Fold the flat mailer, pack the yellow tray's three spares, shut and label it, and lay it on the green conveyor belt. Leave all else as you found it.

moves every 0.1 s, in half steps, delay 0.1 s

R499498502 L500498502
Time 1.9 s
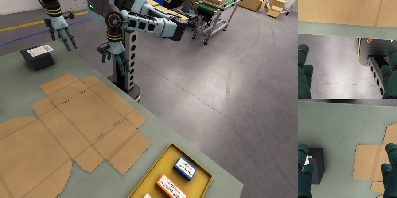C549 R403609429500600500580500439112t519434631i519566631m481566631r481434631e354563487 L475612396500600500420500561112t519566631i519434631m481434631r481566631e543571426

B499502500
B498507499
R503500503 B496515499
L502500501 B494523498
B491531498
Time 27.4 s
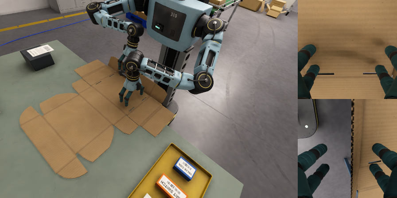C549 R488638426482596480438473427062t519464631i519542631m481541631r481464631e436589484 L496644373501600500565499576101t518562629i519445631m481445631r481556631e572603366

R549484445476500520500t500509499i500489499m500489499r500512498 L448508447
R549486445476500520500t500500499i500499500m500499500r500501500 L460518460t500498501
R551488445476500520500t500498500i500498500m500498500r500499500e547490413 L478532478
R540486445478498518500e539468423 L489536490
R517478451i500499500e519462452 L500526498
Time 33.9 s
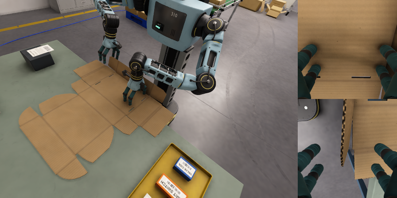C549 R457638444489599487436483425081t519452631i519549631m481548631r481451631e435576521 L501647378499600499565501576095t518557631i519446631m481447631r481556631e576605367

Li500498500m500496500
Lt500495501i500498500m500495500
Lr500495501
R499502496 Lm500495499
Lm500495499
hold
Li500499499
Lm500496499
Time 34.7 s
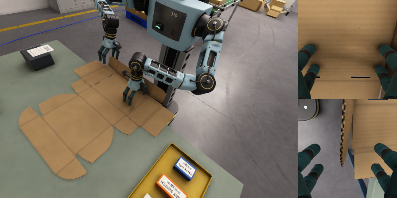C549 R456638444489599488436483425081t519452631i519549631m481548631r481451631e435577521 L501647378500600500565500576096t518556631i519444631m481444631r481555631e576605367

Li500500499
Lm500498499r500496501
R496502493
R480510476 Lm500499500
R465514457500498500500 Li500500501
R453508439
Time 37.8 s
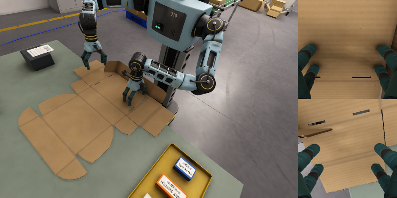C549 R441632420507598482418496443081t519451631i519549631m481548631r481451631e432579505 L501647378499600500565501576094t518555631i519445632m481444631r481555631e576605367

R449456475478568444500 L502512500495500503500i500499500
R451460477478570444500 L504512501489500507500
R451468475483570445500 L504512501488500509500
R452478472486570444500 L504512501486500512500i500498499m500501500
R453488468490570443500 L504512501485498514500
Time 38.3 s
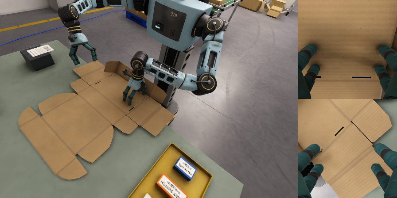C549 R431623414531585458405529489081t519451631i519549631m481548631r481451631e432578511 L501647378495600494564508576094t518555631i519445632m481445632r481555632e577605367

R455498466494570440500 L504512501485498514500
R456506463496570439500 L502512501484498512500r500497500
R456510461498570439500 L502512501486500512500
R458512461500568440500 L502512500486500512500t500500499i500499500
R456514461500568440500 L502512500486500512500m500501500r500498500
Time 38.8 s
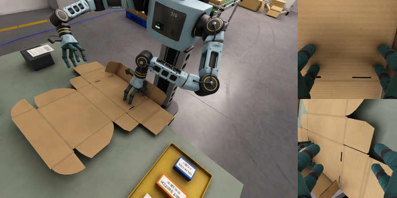C549 R421623406538568437433567531081t519451631i519549631m481548631r481451631e433582510 L501648378486598483562522575095t518556631i519444631m481445631r481555631e581606367

R460522462501566442500e504520489 Lm500501500
R464540463500560449500e503520485 Lm500499500
R476568469500540467500 Lt501500501m500499500
R493582473 Lm500500501
R519564467499508496500 Lm500500501r500499501
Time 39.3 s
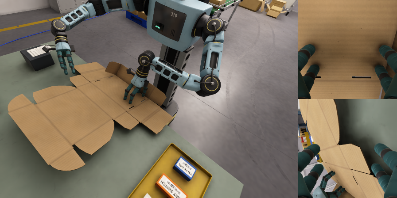C549 R413631399532555423478584550081t519451631i519549631m481548631r481451631e433586506 L501648378482596478561528574096t518556631i519444631m481445631r481555631e583606367

R538526460500502500500 Lm500499500
R543484463 L501510498m500499500
R537454473500498502500
R535436483502496501500
R536432487502494501500 Li500501500
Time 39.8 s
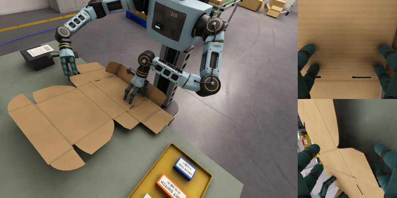C549 R419632392531555422479584550081t519451631i519549631m481549631r481451631e434589503 L502648378482596478562528574096t519556631i519443631m481445631r481555631e583606367

R539432484505492503500 Lr500500501
R546438479505492503500 Lr500501500
R551446471505492503500
R558456466505492503500m500498500
R560468459507492502500e496478464
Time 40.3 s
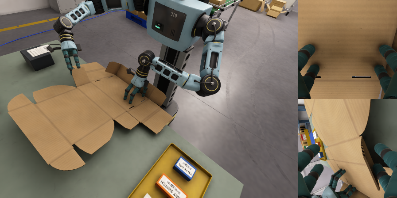C549 R428619388534558426475582552081t519451631i519549631m481550631r481451631e432583502 L502648378482596478561528574096t519556631i519444631m481445631r481554631e583606367

R563480454509492504500
R562494448512492505500 Li500502501r500502500
R559510447514494507500m500497501 Lt500499500
R553524446516494508500 Lm500499500
R547534448516496508500
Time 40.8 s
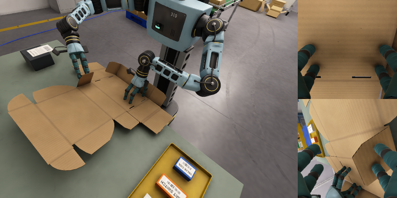C549 R441617378536565433469576556081t519451631i519549631m481549631r481451631e432580492 L501648378482596478561528574096t519556631i519444631m481445631r481555631e583607367

R542544451514496507500 Lt499499500m500499499
R535544457512498505500m500497500
R524532472507498504500m500498500
Rm500499500 Lr500502499
Rm500501500
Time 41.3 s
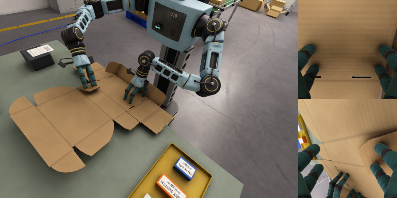C549 R448625370535572440464569562082t519451631i519549631m481547631r481451631e435581479 L501648378482596478562528574096t518556631i519444631m481444630r481555631e583607367

R502502500m500502500 Li500503500
Li500503501m500501501r500502500
Lr500502500
Lt501499501
hold
R500500502
hold
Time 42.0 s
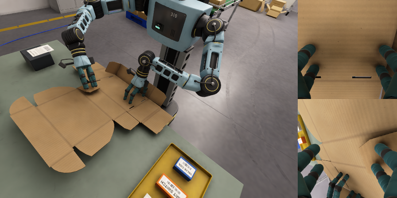C549 R448625369534572440463569562082t519451631i519549631m481548631r481451631e435581479 L501648378482596479562528574096t518556631i519444631m481444631r481557631e583607367

hold
hold
R494488510498500499500t500493500i500508500m500507499r500493500 Lr500499500
R488476519495502497500i500509500m500507500
R482466527493502496500i500510500
R480464529493502496500m500503500
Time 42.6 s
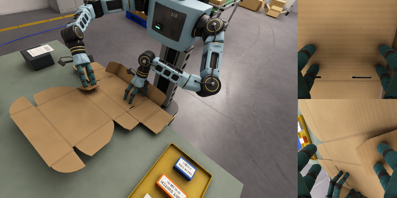C549 R447623372535571438464571561093t519445631i519554631m481553631r481446631e435580481 L502648378482596479562528574096t519556631i519444631m481444631r481557631e583607367

R476468530491502496500i500501500m500502500 Li500504500
R471474534490504494500i500498500
R469478534488504495500 Lm500501500r500499500
R465482535488504495500e494500545 Lr500499501
R465488535490504494500e496500542 L499508496505500495500
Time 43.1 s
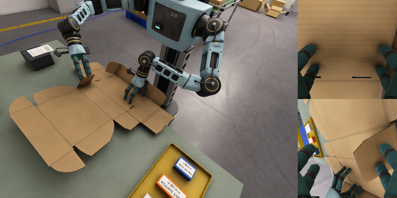C549 R441617378535565433468576557096t519444631i519556631m481556631r481445631e432580490 L502648378482596479562528574095t519556631i519445631m481444631r481556631e583607367

R463494534490504494500 L499508496512500491500r500499501
R463500534490504494500 L497508497517498486500t500499500r500498500
R463498534491500498500 L497508497517498484500i500502501r500498500
R471480532496484517500 L497508497519498483500
R481462533500464541500 L499508496519500485500m500502501
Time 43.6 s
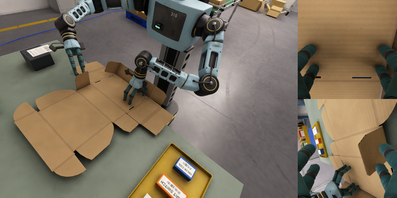C549 R433615386536559428472581552095t519444631i519556631m481556631r481445631e432581499 L501647378490599488563516576095t518556631i519445631m481444631r481556631e581606367

R496456534501450557500 L499508496519500485500
R510464541505442563500 L499502496515500486500i500502501
R524482548507438562500 L505474495
R537496551508434560500 L511438493501500498500e497464478
R546508555510434557500e498476509 L519404493497500503500i500500501m500501500e509434461
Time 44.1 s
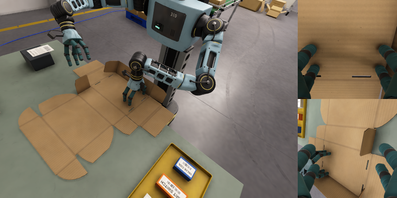C549 R433609394533574442427559533095t519444631i519556631m481556631r481445631e431576501 L501646377499600499564502577093t519555631i519446631m481445631r481555631e576605367

R553512559510432557500 L530390495493500506500t500501500i500498500m500499500r500501500e519410452
R555516559512432557500 L550392494r500501500e540396451
R556518554512432557500 L572404493i500499499e562408460
R559518539515430554500 L599428491498500500500e590434474
R566518525516428550500 L617456489499500502500
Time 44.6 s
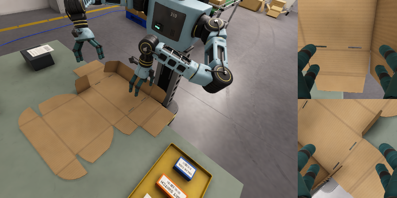C549 R443613406522589461403521493095t519444631i519556631m481556631r481445631e431572504 L510625376496600495564507577095t519556631i519445631m481445632r481556631e582588358

R571516506521426546500 L628480486497500503500
R575516488524426541500 L630500483497500503500
R577514477526426541500 L610528486495500503500
R576520474528428539500 L582558491495500503500
R565538478524440531500 L549586499493500504500
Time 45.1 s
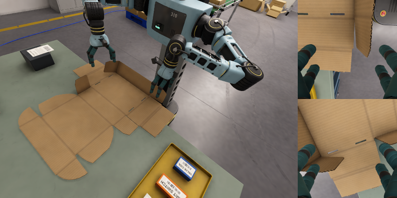C549 R458616406506599484418496443095t519444631i519556631m481556631r481445631e431569490 L534623372492599492564512576095t519556631i519445631m481444632r481556631e610581359

R548562486521454520500 L523594501493500504500
R528582497514474509500 L509570504
R512592505511488502500e508532482
R502594508505496497500e506534490 L501510504
R500592510505498495500
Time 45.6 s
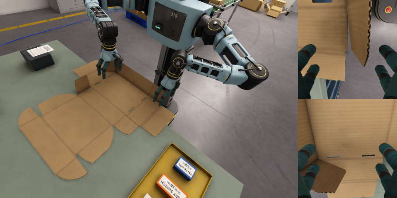C549 R466631404497600498436497424095t519444631i519556631m481556631r481445631e435572475 L539638372490599488563516576095t519556631i519445631m481444632r481556631e619583363

R502580508
R502566508503500497500
R504554507
R504544507501500498500
R503530505
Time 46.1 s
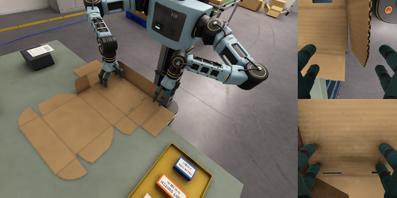C549 R466645405500600501436500423095t519444631i519556631m481556631r481445631e436579475 L539638372490599488563516576095t519556631i519445631m481444632r481556631e619583363

hold
Rm500499500
Ri500498500m500498500
hold
Ri500498501
Rt500500501m500498501
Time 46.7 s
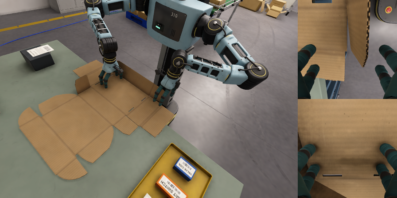C549 R466647405500600500436500423096t519444631i519557630m481557630r481444631e437580475 L539638372490599488563516576095t519556631i519445631m481444632r481556631e619583363

Ri500498501
Rm500497501 L498500499
Ri500497501r500500501
Rm500497501 L498500499
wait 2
L482510484500498500500t500495500i500505500m500504500r500496500
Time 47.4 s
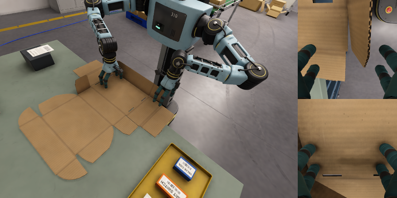C549 R466647405500600500436500423096t518444631i519556631m481556631r481444631e437580475 L539638372490599488563516576095t519556631i519445631m481444632r481556631e619584363

Rt500501500 L465518465
L445508451i500505500r500496500
Ri500497502m500496502 L434490448t500496500i500504500m500504500r500496500
L420476459502500500500t500499500i500501500m500500499r500499500
Ri500496502 L412474478503500497500t500493501i500511501m500510501r500489501
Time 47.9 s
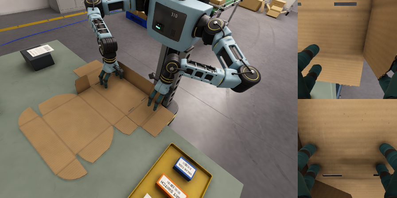C549 R466647405500600500436500423096t518444631i519556631m481556631r481444631e437580475 L530639364490599488563515576084t519550631i519450631m481449631r481551631e612587361

Rt501501500m500496501 L408480503505500495500t500485500i500524500m500522500r500477500
Ri500496501 L411488523507500494500t500479499i500531497m500531498r500469498
Rt500503501i500495501r500504501 L421496541507500494500t500503499i500493499m500495499r500506499
Rt500507501i500490501m500490501r500510501 L433502553507498494500t500512499
Rt500510502i500486502m500487502r500514502 L444508559507498494500t500517500
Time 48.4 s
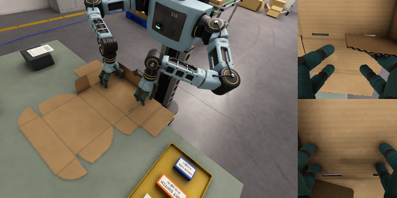C549 R466647405500600500436500423096t519444631i519556631m481556631r481444631e437580475 L512636366495600493563509577056t518540631i519467631m481466632r481534632e592591358

Rt500509501i500487502 L455510560507500494500t500511499
Rt500507501i500489502m500490502r500510502 L463512560505500497500
Rt500504500i500493501m500493501r500506501 L470512555505500497500
Rt500501501i500494501m500494501r500504501 L488506526t501501500
Ri500496500m500496500r500503500 L504498493500500500500t501499500
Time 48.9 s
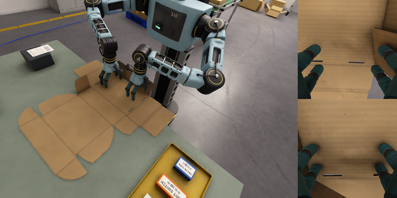C549 R466647405500600500436500423092t519447631i519555631m481555631r481446631e437580475 L503638378498600498563503577086t518554630i519452631m481452631r481549631e578594361

Rt500499500r500502500 L519492467497500503500t501498500
Ri500498500m500498500r500501500 L526490455495500505500t500497500e542482488
L536490452493500506500
Rt500499500i500499501m500499501 L544492450493500506500t500498500
Rr500499500 L552494452493500506500
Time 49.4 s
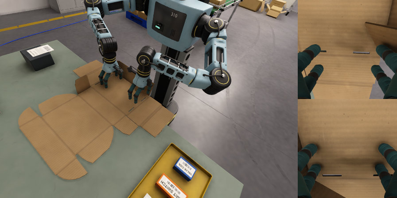C549 R466647405500600500436500423092t519447631i519555631m481555631r481446631e437580475 L508636371496600495563507577083t519550631i519452631m481451631r481549631e583592359

L556494452493498506500t500498501
L555490446500486510500
L548482441512472516500
Ri500499500 L526472438528456522500
Rm500499500 L506464441540444528500
